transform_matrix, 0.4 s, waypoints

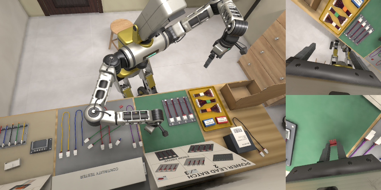R 417 -204 19, 0 0 -100, 26 -97 0, 22. L 367 226 305, 0 0 -100, 0 -100 0, 110. Base. Camera 543 -455 914, -33 34 -88, 61 79 8
right matrix: 0.967 0.255 -0.003 0.417 0.255 -0.967 0.002 -0.204 -0.003 -0.003 -1.000 0.019; gripper: 0.022
left matrix: 1.000 0.000 0.001 0.367 0.000 -1.000 0.000 0.226 0.001 0.000 -1.000 0.305; gripper: 0.110
base: 0.000 0.000 0.000

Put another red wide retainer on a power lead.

right matrix: 0.967 0.255 -0.003 0.417 0.255 -0.967 0.003 -0.204 -0.003 -0.003 -1.000 0.027; gripper: 0.000
base: 0.000 0.000 0.001
